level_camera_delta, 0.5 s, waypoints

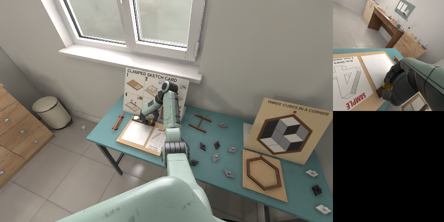R -101 701 542, 0 100 -1, -99 0 -17, 20, tips 21 37 148, 31 76 149, 8 77 149, -13 50 70. Base. Head 68 48. Camera 1500, 0 74 67, 100 0 0

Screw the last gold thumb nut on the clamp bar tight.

R499498500500521500485t500524492i498489497m499488496r500501497 B500500500
